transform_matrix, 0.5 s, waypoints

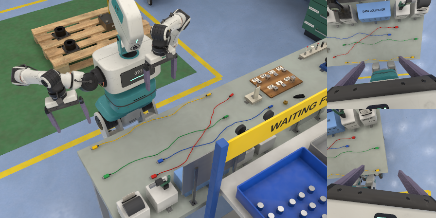R 274 -421 284, 15 10 -98, -35 -93 -15, 128. L 373 -15 397, 0 0 -100, 0 -100 0, 128. Base. Camera 1343 -674 1412, -58 40 -71, 58 82 -1
right matrix: 0.925 -0.347 0.151 0.274 -0.364 -0.926 0.100 -0.421 0.105 -0.148 -0.983 0.284; gripper: 0.128
left matrix: 1.000 0.000 -0.001 0.373 0.000 -1.000 -0.001 -0.015 -0.001 0.001 -1.000 0.397; gripper: 0.128
base: 0.000 0.000 0.000

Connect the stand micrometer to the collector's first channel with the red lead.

right matrix: 0.882 -0.427 0.197 0.287 -0.458 -0.877 0.147 -0.435 0.110 -0.220 -0.969 0.241
left matrix: 1.000 0.000 0.000 0.373 0.000 -1.000 0.000 -0.015 0.000 0.000 -1.000 0.397
